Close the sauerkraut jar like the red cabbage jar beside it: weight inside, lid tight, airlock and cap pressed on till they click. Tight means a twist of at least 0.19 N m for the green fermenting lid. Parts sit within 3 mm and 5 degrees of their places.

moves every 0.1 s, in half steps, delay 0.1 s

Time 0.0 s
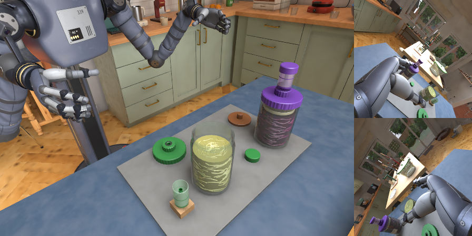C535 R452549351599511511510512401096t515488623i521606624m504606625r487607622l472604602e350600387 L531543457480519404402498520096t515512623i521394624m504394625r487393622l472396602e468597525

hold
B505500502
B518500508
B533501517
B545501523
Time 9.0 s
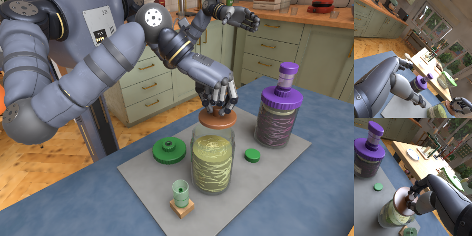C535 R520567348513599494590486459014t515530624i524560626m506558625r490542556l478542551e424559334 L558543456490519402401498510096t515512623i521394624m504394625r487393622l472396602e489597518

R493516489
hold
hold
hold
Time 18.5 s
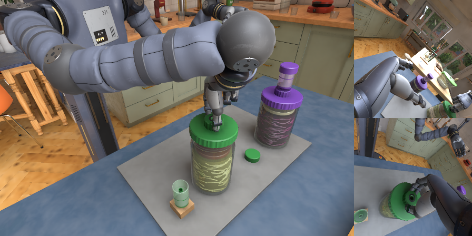C535 R519571345500600500498500600034t515521624i523571625m506570625r490543556l478542551e451537344 L558543456490519402401498510096t515512623i521394624m504394625r487393622l472396602e489598518

R500518500
R500516500
hold
Rt501528492i498485497m500485495
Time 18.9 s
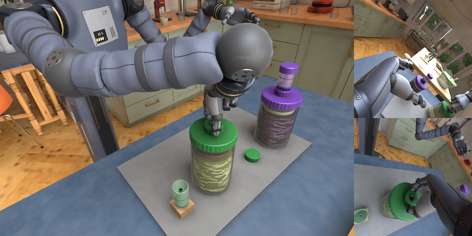C535 R519574345500600500498500600034t515521624i523571625m506570625r490543556l478542551e451539344 L557543456490519402401498510096t515512623i521394624m504394625r487393622l472396602e489597518

Rt502532490i498483496m500484494
Rt502536487i498481495m500482493
R502506500500506500500t502538486i498480494m500481492
R502506498500532500500
R500506498500562500500
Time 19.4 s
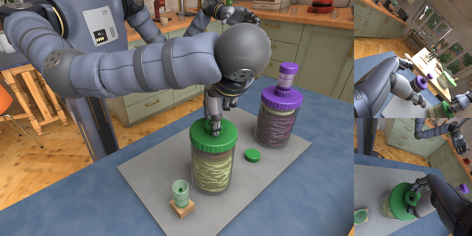C535 R519574345500600500503500600034t515521624i524570625m506570625r490543556l478542551e450539343 L558543456490519402401498510096t515512623i521394624m504394625r487393622l472396602e489598518

R501508496500586500500e414542451
R501508496500600500500e406536452
R501508496502604500500
R501508496502604500500
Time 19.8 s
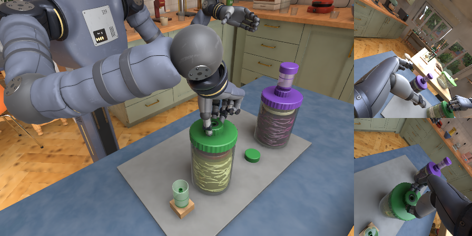C535 R519574345500600499562501578034t514521624i525570625m506570625r490543556l478542551e434546334 L557543456490519402401498510096t515512623i521394624m504394625r487393622l472396602e489597518

R499508496500604500500
R499508496500602500500t505538486i497482495
R499508496500600500500
R497508495500600500500
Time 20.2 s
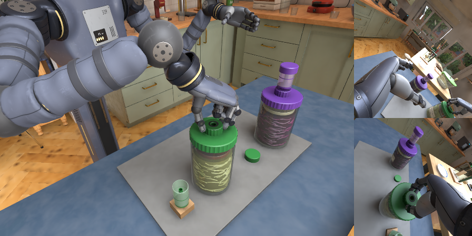C535 R519575345500600500599500514034t514521624i525570625m506570625r490543556l478542551e421549329 L558543457490519402401498510096t515512623i521394624m504394625r487393622l472396602e489597518

R496508497500602500500
R498508498500604500500
R498508498500606502500
R496508499500606502500
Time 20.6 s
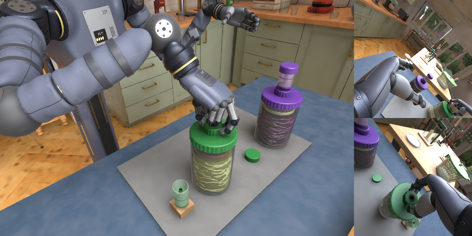C535 R518575345501600500582500443034t514521624i525570625m506570625r490543556l478542551e424551331 L558543456490519402401498510096t515512623i521394624m504394625r487393622l472396602e489597518

R496508499500606502500e577504541
R498508502500604502500e577484539
R497508504500594502500e566434521
R498508502500580502500t506537486i497481494e551396509
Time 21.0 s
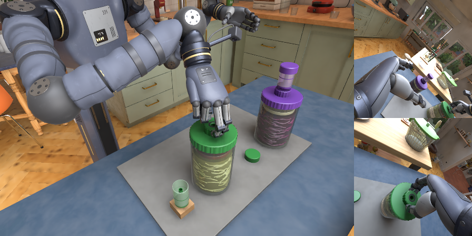C535 R518575345501600500520500402034t514522624i525570625m506571625r490543556l478542551e440550339 L558543456490519402401498510096t515512623i521394624m504394625r487393622l472396602e489597518

R498508502500574502500e544392514
R498508502502582502500e552402532
R498506502502594502500e558412549 Le500502500
R500506502500594502500e556434558
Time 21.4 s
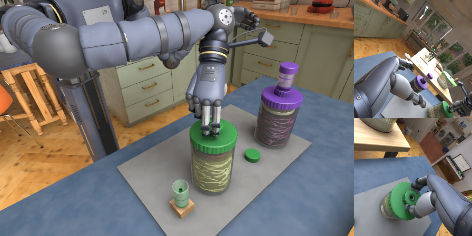C535 R518575345500600500461500408034t516522624i525571625m506570625r490543556l478542551e450528342 L557543456490519402401498510096t515512623i521394624m504394625r487393622l472396602e489597518

R500506502500584500500e549456555
R500504502500556500500
hold
hold
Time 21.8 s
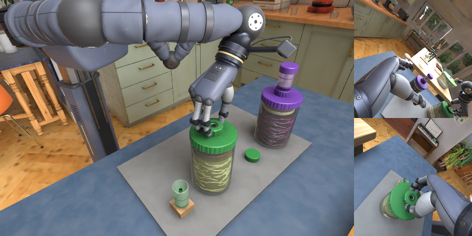C535 R518575345500600500422500438034t516522624i525571625m506570625r490543556l478542551e460518353 L558543456490519402401498510096t515512623i521394624m504394625r487393622l472396602e489597518

hold
Rt503532489i497483495m499483494e500494502
R498502500t501514497i499493498m500493498
R500500502t500499500i500501500m500501500e499486504
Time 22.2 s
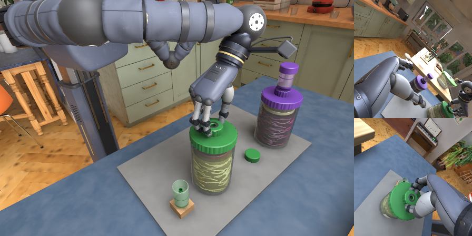C535 R518575345500600500422500438034t516521624i525571625m506570625r490543556l478542551e460518353 L558543456490519402401498510096t515512623i521394624m504394625r487393622l472396602e489597518

R500496502t500498500i500502500m500502500e503482507
R500494502t500498500i500503500m500503500e499486504
R500492500500496500500t500497500i500503500m500503500e494488499
R500494500500468500500t500491500i499509500m500509500r500499504l500498503e484476488
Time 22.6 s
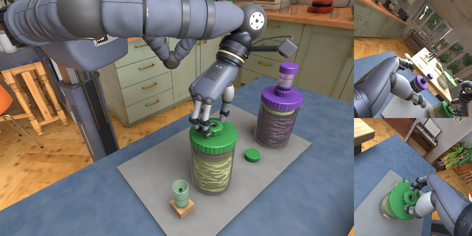C535 R518575345500600500422500438040t516519624i525574625m506573625r490543556l478542551e460515354 L558543456490519402401498510096t515512623i521394624m504394625r487393622l472396602e489597518

R498498498500438500500t499493500i499507500m500507500
R498498498500416500500t499496500i499504500r500498507l501498506
R498498498500402500500t499500500r500500504l500500504
R500500500500398500500r499501503l500500502e436472451
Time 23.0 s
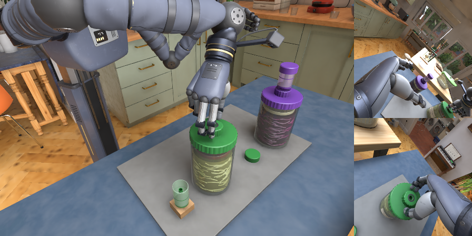C535 R518574345500600500461500408054t515512624i524581625m506581625r490541562l478540555e455509349 L558543456490519402401498510096t515512623i521394624m504394625r487393622l472396602e489597518

R500500500500398500500t500501500r500500502l500500502
R500500500500398500500
R500500500502398500500e420496450
R498500500502398500500r500499501l501500501
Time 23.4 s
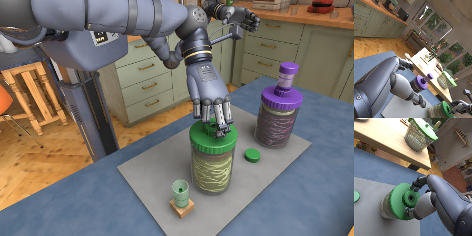C535 R519574345500600500537500407053t515512624i524581625m506581625r490541564l478540558e440506338 L558543456490519402401498510096t515512623i521394624m504394625r487393622l472396602e489597518

R498500500500398500500r500499501e419512458
R500500498500404498500r500499501l500500501
R500500498502408500500r500500501l500499501e445516476
R500500498502416500500
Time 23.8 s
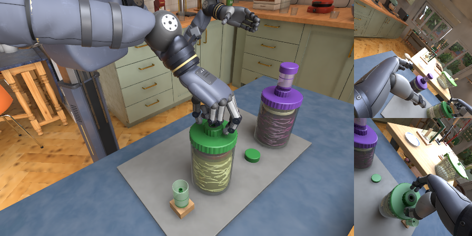C535 R518574345500600500590500457053t515512624i524581625m506581625r490540565l479540559e423508329 L558543456490519402401498510096t515512623i521394624m504394625r487393622l472396602e489597518

R502500498500424498500
R502500498500428498500
R502500498500430500500
R502500498500430500500e509554495
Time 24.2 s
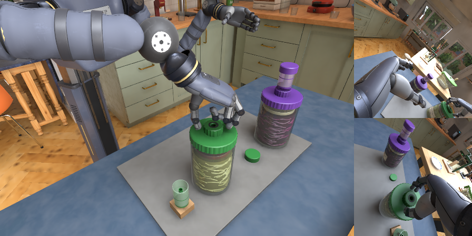C535 R518574345500600500599500513053t515512624i524581625m506581625r490540566l479539560e417512326 L558543456490519402401498510096t515512623i521394624m504394625r487393622l472396602e489597518

R500502500500426500500e518572499
R498502500500416500500e539576508 Le502504500
R500500500500404500500
R502500500500398500500
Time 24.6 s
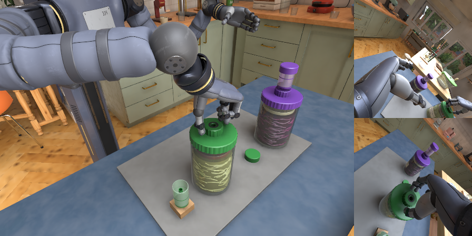C535 R518574345500600500576500566053t515512624i524581625m506581625r490540566l479539560e422526326 L558543456490519402401498510096t515512623i521394624m504394625r487393622l472396602e489598518

R502500502500396500500
R500500502500404500500e599490554
R500500502498420500500
R500496500498450500500
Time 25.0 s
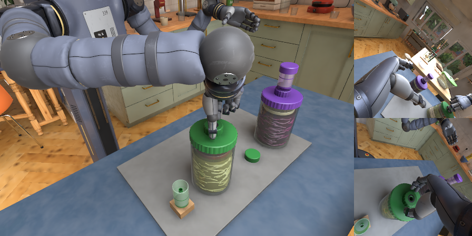C535 R519574345500600501513499599053t515512624i524581625m506581625r490540566l479539560e441529335 L558543456490519402401498510096t515512623i521394624m504394625r487393622l472396602e489598518

hold
hold
hold
R500500500498500500500
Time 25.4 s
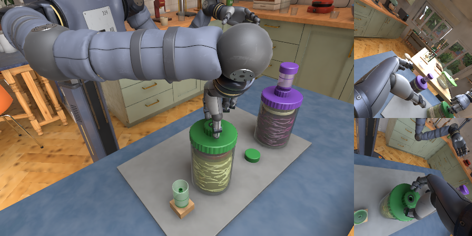C535 R518574345500600501498499600053t515512624i524581625m506581625r490540566l479539560e448528340 L558543456490519402401498510096t515512623i521394624m504394625r487393622l472396602e489598518

hold
Rt500505500i500495500m500495500
R500500498
R500502498t500505500i500495500
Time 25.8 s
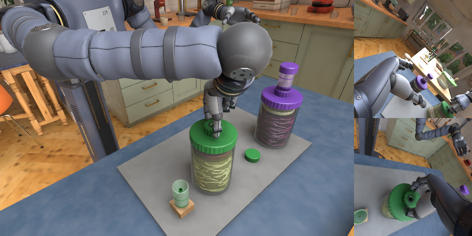C535 R519574345500600500498500600049t515515624i524578625m506578625r490540566l479539560e448528340 L558543456490519402401498510096t515512623i521394624m504394625r487393622l472396602e489598518

R500504500t500504500i500495500m500496500
Rt500504500i500495500m500496500
Rt500499500i500495500m500496500
Ri500495500m500496500
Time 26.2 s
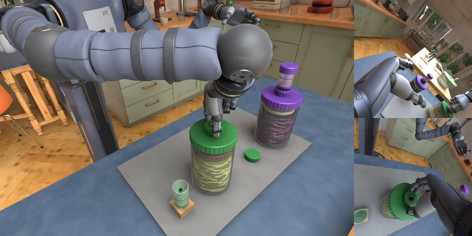C535 R519575345500600500498500600040t515518624i524572625m506573625r490540566l479539560e448528340 L558543456490519402401498510096t515512623i521394624m504394625r487393622l472396602e489598518

R500502500i500499500m500496500
R500508500m500496500
R500514500t500505500i499496500m500499500
R498516498500514500500t501520496i499489497m500493497r500500498l500501498
R499514496500546500500t502530493i498485496m499488496r500500497l501500497
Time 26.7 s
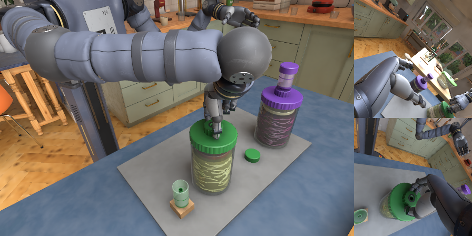C535 R519576346500600500498500600039t515516624i524571626m506569625r490540566l479539560e448529341 L558543456490519402401498510096t515512623i521394624m504394625r487393622l472396602e489598518

R501516496500574502500t504533491i498483495m499487495l501501497
R501520496500586502500t505535489i497482495m499485495r500500497l501501497
R499522496500592500500t506538487i497480494m500484494r500500497
R499522496500594500500l500500498
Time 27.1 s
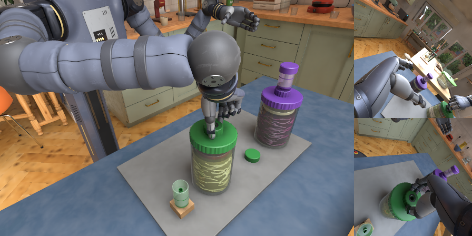C535 R519576345500600500543500590034t513519624i524569625m506568624r490540563l479540556e435530332 L557543456490519402401498510096t515512623i521394624m504394625r487393622l472396602e489598518

R499524496500592502500r500500497l500500498
R499526496500592502500t507537487l500500498
R498526498500594502500t505538487r500501497l500501498
R496528497500592502500
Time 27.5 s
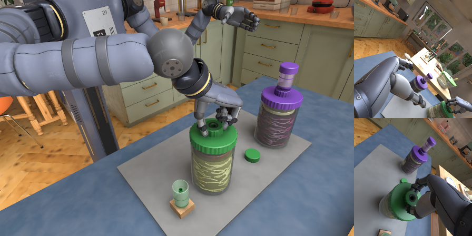C535 R519576345500600500591500542034t514520624i524569625m506568625r490540559l479540553e420528325 L557543457490519402401498510096t515512623i521394624m504394625r487393622l472396602e489598518

R496528497500592502500
R498530498500592502500r499501498l500501499
R498530498500594502500
R498530498502594502500
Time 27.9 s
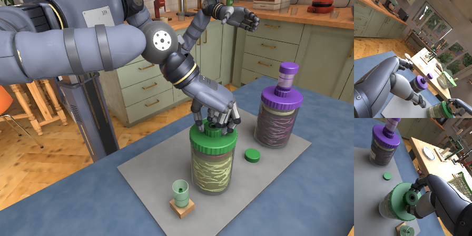C535 R519577345501600500597499475034t512520624i524569625m506568625r490541557l479541552e418524325 L557543457490519402401498510096t515512623i521394624m504394625r487393622l472396602e489598518

R498530498500594502500
R498530500500594502500
R498530500500594502500
R498530500499594504500
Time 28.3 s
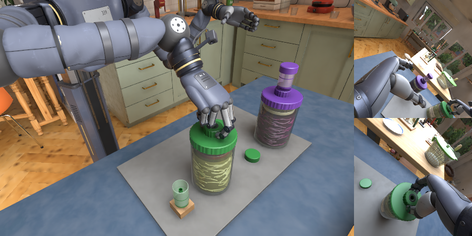C535 R519577345501600500559500419034t512520624i524569625m506569625r490542556l478542551e430525329 L557543457490519402401498510096t515512623i521394624m504394625r487393622l472396602e489598518

R498530500499590504500
R500530500499586504500
R500528500501582504500
R500528500502578502500
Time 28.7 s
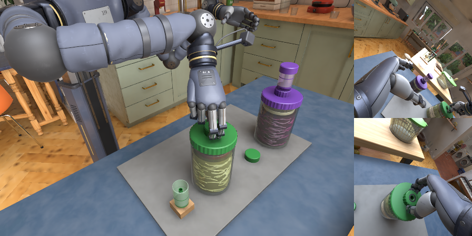C535 R518577345501600500496500400034t512520624i524569625m506569625r490542556l478542551e445527338 L557543457490519402401498510096t515512623i521394624m504394625r487393622l472396602e489598518

R502528500502572502500
R502528498501566504500
R502528498501558504500
R500528498502548502500
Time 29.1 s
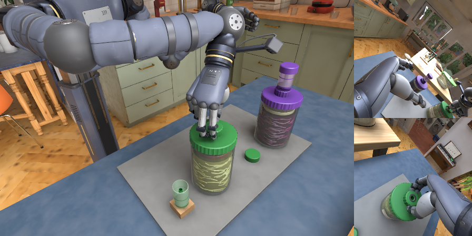C535 R518577345501600499446500416033t509521624i524568625m506569625r490542556l478542551e455526347 L557543457490519402401498510096t515512623i521394624m504394625r487393622l472396602e489598518

R500526498504538501500
R500526498504528501500
R500526500502520502500
hold
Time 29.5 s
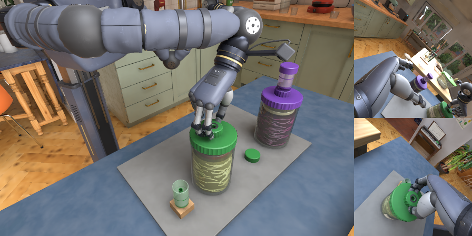C535 R519577344501600499424500434033t505521623i525567625m507570625r490542556l478542551e460522352 L557543457490519402401498510096t515512623i521394624m504394625r487393622l472396602e489598518

hold
R500526500504502501500
hold
R500524500t508523495i498489497m499489497r500501500e504498503
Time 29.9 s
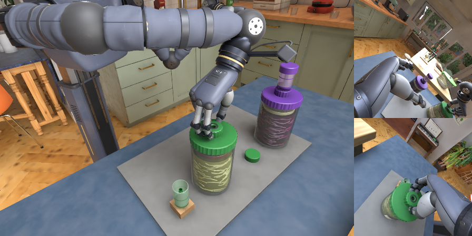C535 R519577344500600499422500437032t504521623i525567625m507569625r490542556l478542551e460522353 L557543457490519402401498510096t515512623i521394624m504394625r487393622l472396602e489598518

R500518500t501504500i500498500m500498500r500501500
R500510500t500499500i500501500m500501500r500499500
R502502500502502500500t500498500i500503500m500503500r500499500
R502488502t501498499i500505500m500504500e499480504
